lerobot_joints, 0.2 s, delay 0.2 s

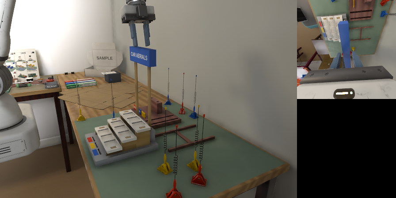R joints 18 15 89 -15 74 82, 537 -211 380, -2 -25 -97, 99 -10 0, 36. Torso joints 479. Base. Camera 159 -866 431, 50 80 -33, 85 -53 -1
{"j1.pos": 17.9, "j2.pos": 14.7, "j3.pos": 88.9, "j4.pos": -14.6, "j5.pos": 73.8, "j6.pos": 81.8, "grip.pos": 32, "t1.pos": 479.1, "forward.pos": 0.0, "left.pos": 0.0, "turn_left.pos": 0.0}

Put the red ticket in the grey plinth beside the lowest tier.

{"j1.pos": 12.0, "j2.pos": 15.9, "j3.pos": 83.7, "j4.pos": -11.7, "j5.pos": 79.4, "j6.pos": 86.0, "grip.pos": 32, "t1.pos": 479.0, "forward.pos": -0.1, "left.pos": 0.0, "turn_left.pos": 0.0}
